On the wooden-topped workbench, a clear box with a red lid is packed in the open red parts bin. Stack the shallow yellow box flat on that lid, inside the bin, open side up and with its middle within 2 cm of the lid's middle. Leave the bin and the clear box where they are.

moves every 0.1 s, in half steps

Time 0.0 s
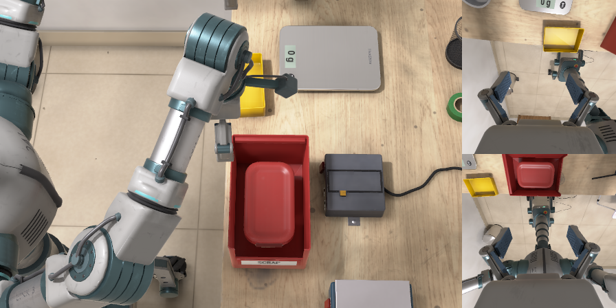C563 R489747388500600499503499400096e452729327 L490784487501600499503499400096e412737504

R497498497 L497496497
B500505500
B501517500
B502533500
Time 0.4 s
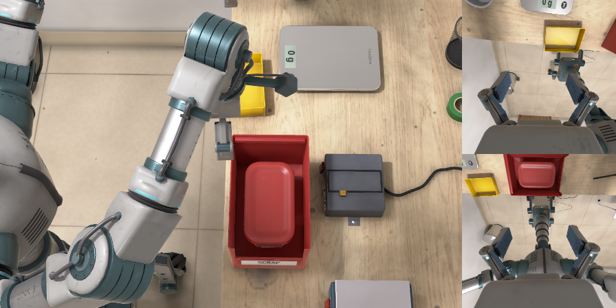C563 R489747390500600500503500400096e452729330 L490783489501600500503500400096e412737507

B502545500
B503552500
B503552500
B502545500
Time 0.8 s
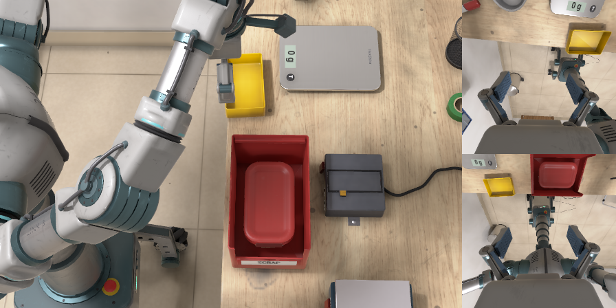C563 R490747417500600499503499400096e452729354 L491785516501600499503499400096e412738529

B502531500
B501514500
hold
hold
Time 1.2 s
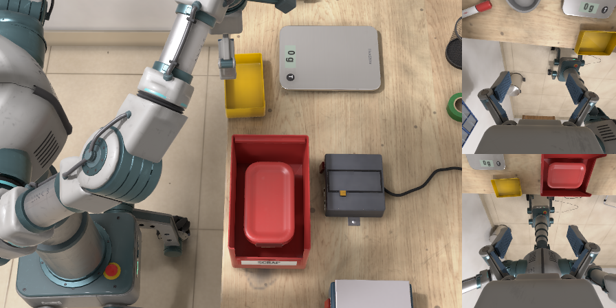C563 R490747423500600499503499400096e453729357 L491784521501600499503499400096e413736537

hold
hold
hold
hold
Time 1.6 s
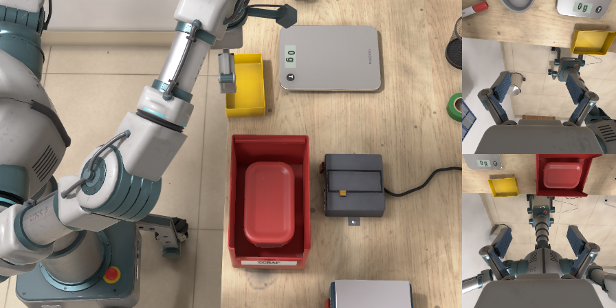C563 R490747419499600500503500400096e453729358 L491783518501600500503500400096e413737536

hold
hold
hold
R499524498502500500460e502502499 L498494491 B500500500
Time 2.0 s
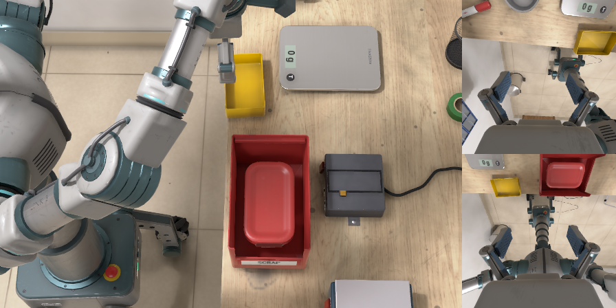C563 R490747423500600499503499400096e453729360 L491784521501600499503499400096e413737538

R501554506502500500460e501500496
R504578519500500500460e507508497
R504590528500498498460e518522500
R506598528500498498465e526534504
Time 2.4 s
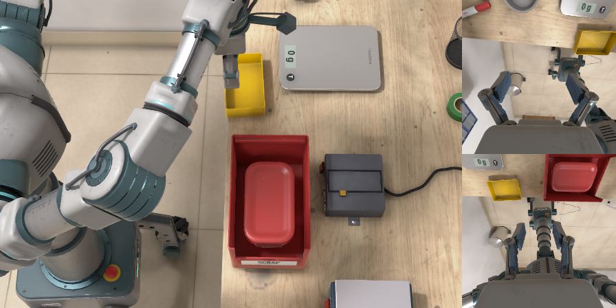C563 R491766427500600499504499400043e454730358 L491784521501600499503499400096e413737538

R506600528e529540507
R506600528502500500500e530542511
R504600528
R504600528
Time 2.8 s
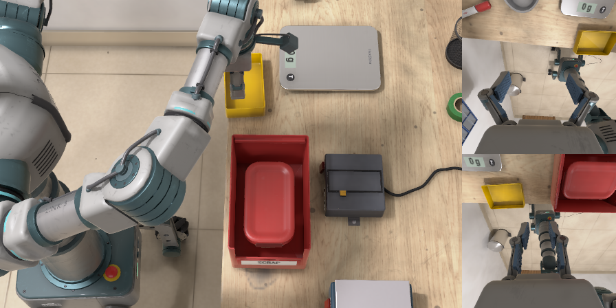C563 R493789434500600499504499400036e460739360 L491784521501600499503499400096e413737538

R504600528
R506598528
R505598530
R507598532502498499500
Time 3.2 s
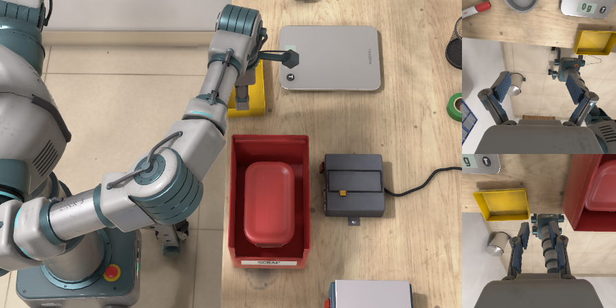C563 R494811441499600499504499400036e466750365 L491784521501600499503499400096e413737538

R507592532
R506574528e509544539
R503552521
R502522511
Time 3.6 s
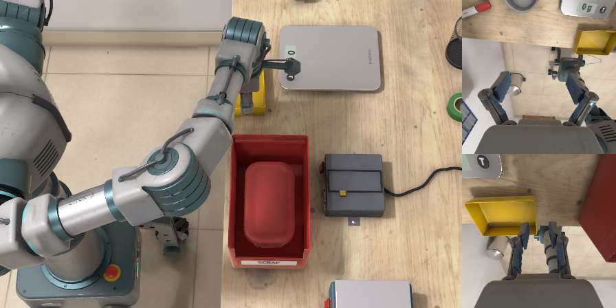C563 R496827447499600500505500400036e468760371 L491784521501600499503499400096e413737538

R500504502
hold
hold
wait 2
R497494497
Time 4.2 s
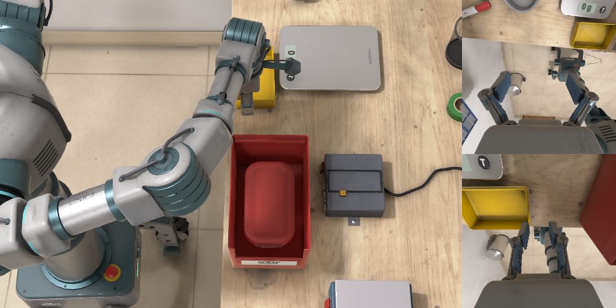C563 R496827448500600500505500400036e468760372 L491784521501600499503499400096e413737538

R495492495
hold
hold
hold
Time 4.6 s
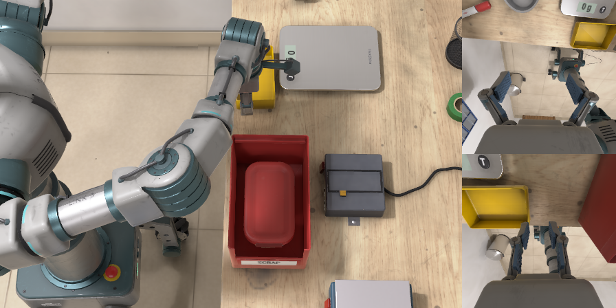C563 R496826447500600500505500400036e468760371 L491784521501600499503499400096e413737538

R511508513500502500500
R526520529
R526542531498502500500
R519558523
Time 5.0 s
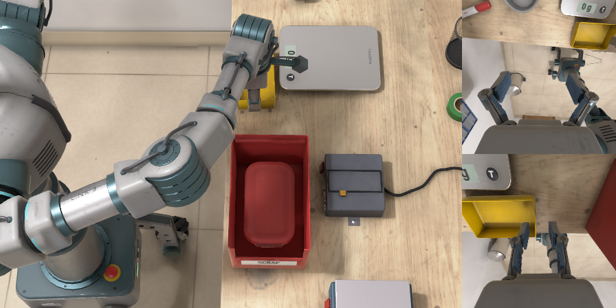C563 R500831452499600500503500400036e468766379 L491784521501600499503499400096e413737538

R509556512500502498500
R502542500e501528515
R497520497e498510510
hold
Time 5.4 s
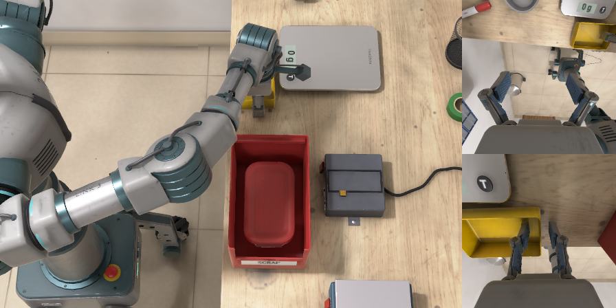C563 R502841454500600500502500400036e468771382 L491784521501600499503499400096e413737538

hold
R499496498500500500464
hold
hold
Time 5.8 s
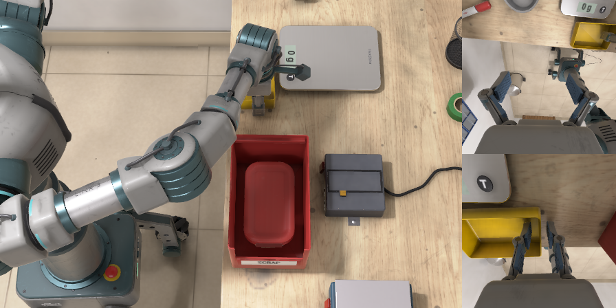C563 R502841454500600500502500400020e468771382 L491784521501600499503499400096e413737538

hold
hold
hold
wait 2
R497468497
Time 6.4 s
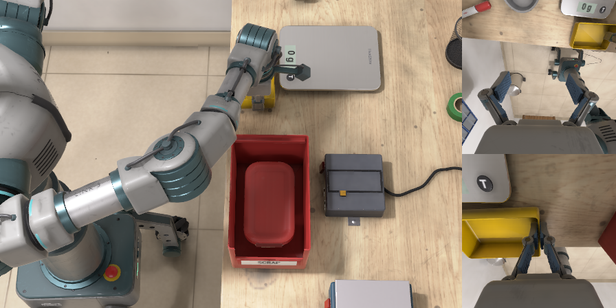C563 R502841454500600500502500400002e468771382 L491784521501600499503499400096e413737538

R497436495
R497410495
R497396493
R498392481e486450497
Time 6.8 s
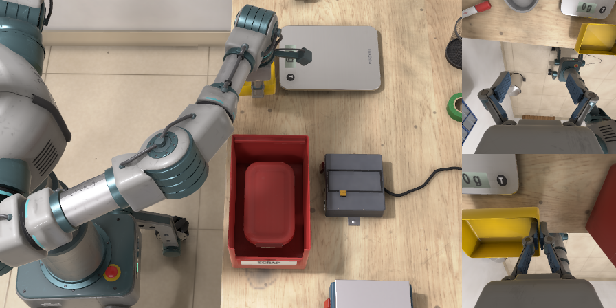C563 R502824453500600500502500400002e467763380 L491784521501600499503499400096e413737538

R500396465e490450483
R502414441e496458456
R503434417e500464430
R505460399501502502500e504474415
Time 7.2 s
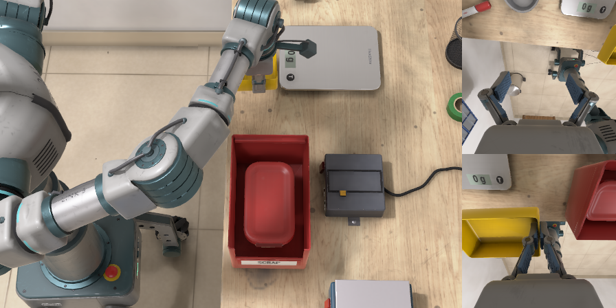C563 R503805442501600500502500400002e466751369 L491784521501600499503499400096e413737538

R506480388
R506492386500502502500
R506498388
R506500386498504500500e491502414
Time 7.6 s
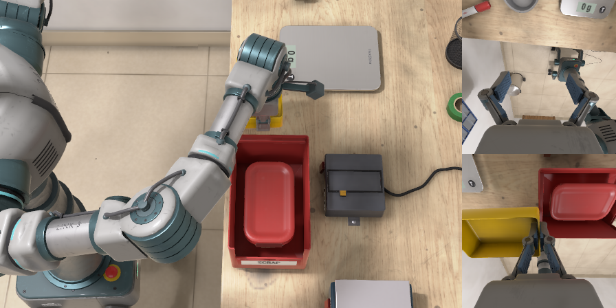C563 R505803418500600501501501400002e465749346 L491784521501600499503499400096e413737538

R506500388e485500416
R506500388500502502500e482506418
R506500386500502502500e479510421
R506500386
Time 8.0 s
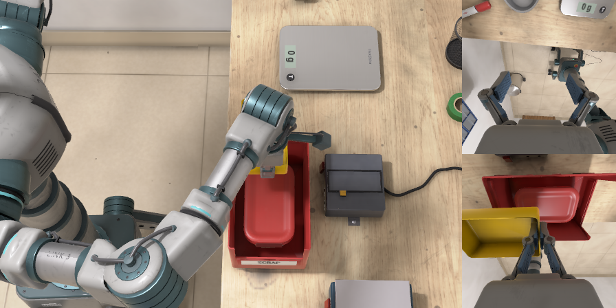C563 R506803394500600501499501400002e460750326 L491784521501600499503499400096e413737538

R507500393500502500500
R505500411
R501498434498502501500 L497496497
R500498465
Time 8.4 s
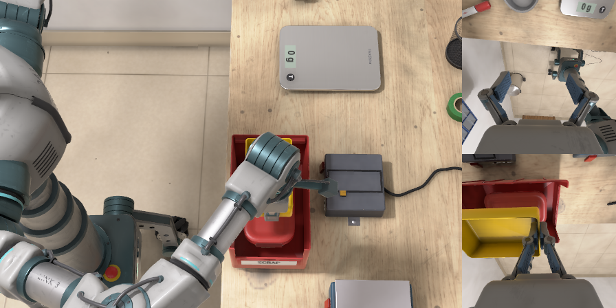C563 R508803375500600501498501400002e455753313 L491784520501600499503499400096e413737538

hold
R498498500
hold
R498500500
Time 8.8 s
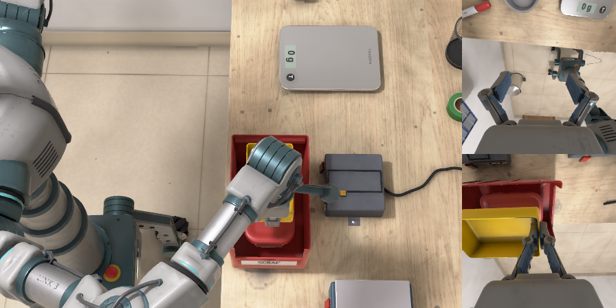C563 R508803374500600500498500400002e455753313 L491784521501600499503499400096e413737538

R498516501e503504503
R499536504e507512504
R501556504502498499500e512522503
R501568504
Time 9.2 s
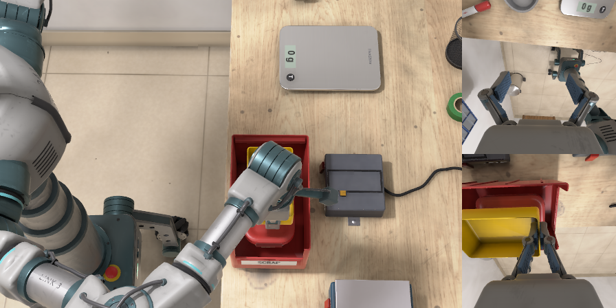C563 R508811375500600500498500400002e456755313 L491784521501600499503499400096e413737538

R500558500
R499540498
R496526499
R496518499
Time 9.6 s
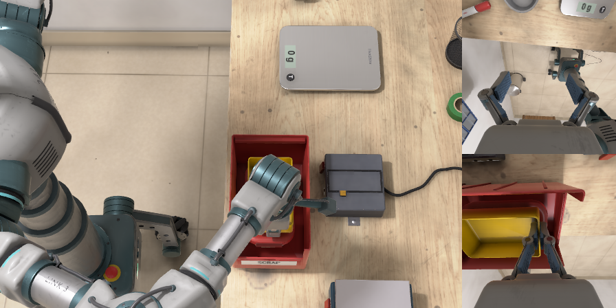C563 R508822375500600501498501400002e457760312 L491784521501600499503499400096e413737538

R497508497
hold
hold
R499498498
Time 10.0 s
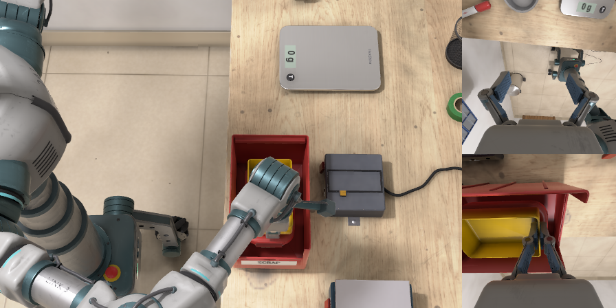C563 R508823375500600501498501400002e458761312 L491784521501600499503499400096e413737538

R499498498500500500514
R499498498500500500513
hold
hold
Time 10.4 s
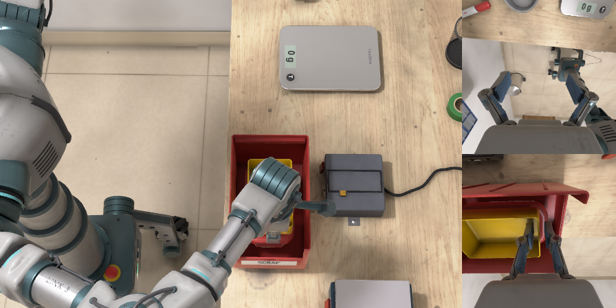C563 R509823375500600501498501400019e458761312 L491784521501600499503499400096e413737538

R496492499
R496468499
R498440500
R499412498e493462513
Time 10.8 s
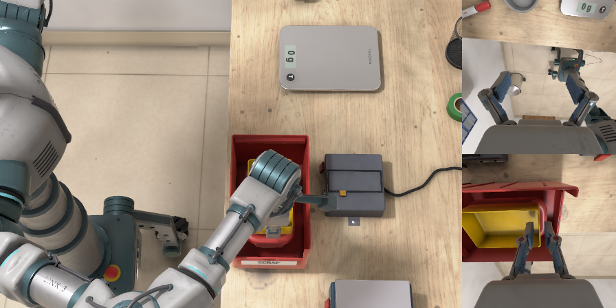C563 R508815375500600501498501400019e457758312 L491784521501600499503499400096e413737538

R499398498500500500540
R496398499500500500540
R496414499500500500540
R499450498500500500540
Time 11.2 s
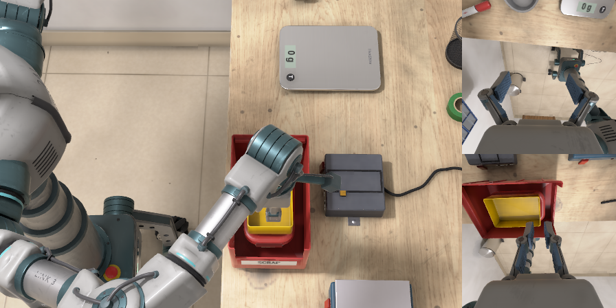C563 R508795375501600501498501400019e455750314 L491784521501600499503499400096e413737538

R499484498500500500540
R499498498500500500540
R499500498500500500540
R497498497500500500540
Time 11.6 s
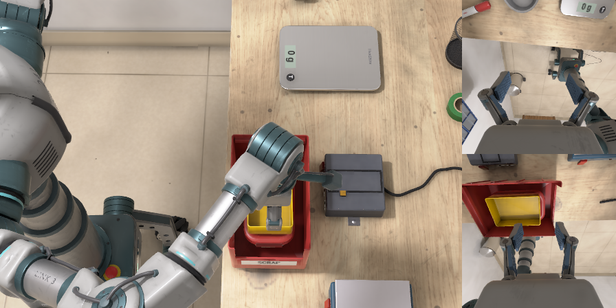C563 R508794375500600501498501400059e454749315 L491784521501600499503499400096e413737538

R497498497500500500537
hold
hold
hold
hold
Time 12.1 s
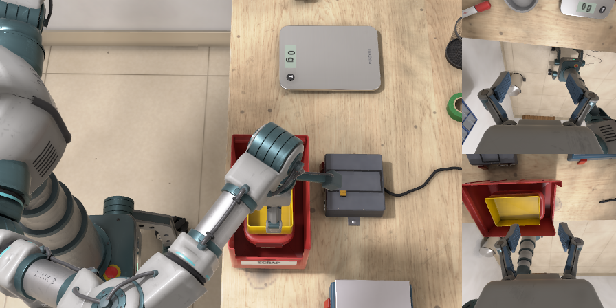C563 R508794375500600501498501400078e454749315 L491784521501600499503499400096e413737538

R498498500
hold
hold
hold
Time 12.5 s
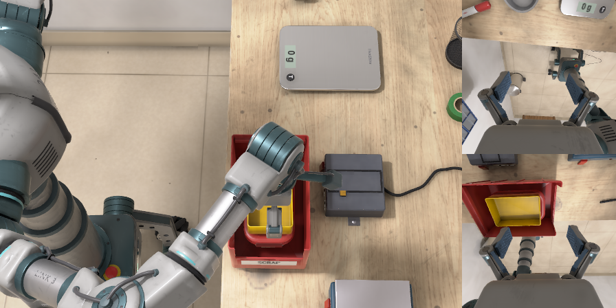C563 R508795375500600501498501400096e455749315 L491784521501600499503499400096e413737538

R497498497
hold
hold
hold
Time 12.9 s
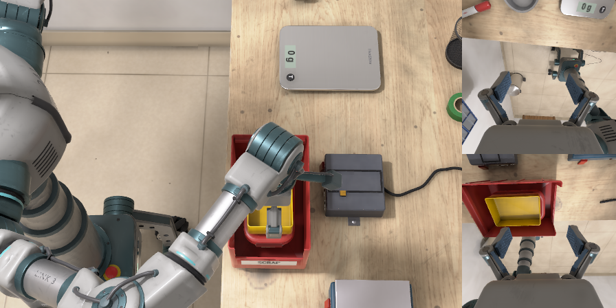C563 R508795375500600501498501400096e455749315 L491784521501600499503499400096e413737538

R499498498
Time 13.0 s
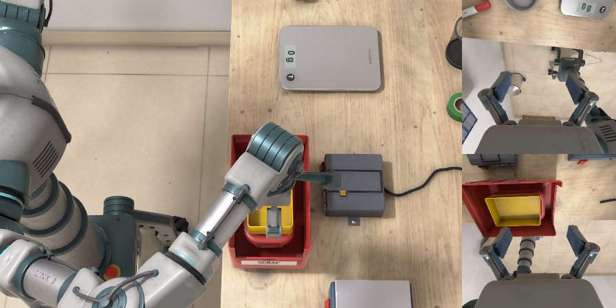C563 R508795375500600501498501400096e455749315 L491784521501600499503499400096e413737538

done
